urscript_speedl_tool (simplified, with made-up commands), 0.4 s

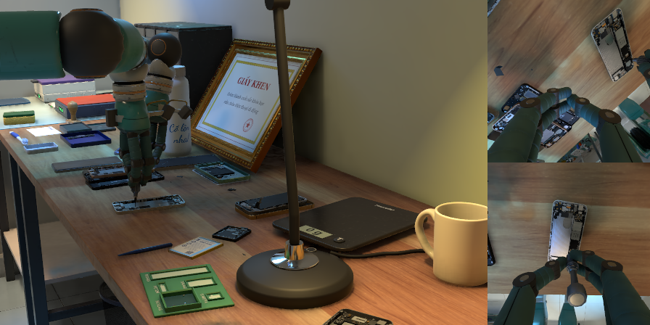R -210 329 1202, 0 100 0, 51 0 -86, 4, tips 0 -10 145, 12 9 146, -12 13 145. L -214 336 1347, -20 95 -23, -33 -29 -90, 0, tips 0 6 145, 12 -4 146, -12 -3 146. Base. Camera 391, -1 25 97, 100 2 0

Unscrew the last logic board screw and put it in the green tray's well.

right: speedl(in_tool([0.001, 0.001, 0.008, 0.00, 0.00, 0.00]), a=5)
right: rq_move(255)
right: set_thumb([0.000, 0.000, 0.000])
right: set_index([0.000, 0.000, 0.000])
right: set_middle([0.000, 0.000, 0.000])
left: speedl(in_tool([0.000, 0.000, 0.000, 0.00, 0.00, 0.00]), a=5)
left: rq_move(255)
left: set_thumb([0.000, 0.000, 0.000])
left: set_index([0.000, 0.000, 0.000])
left: set_middle([0.000, 0.000, 0.000])
set_base([0.000, 0.000, 0.000])
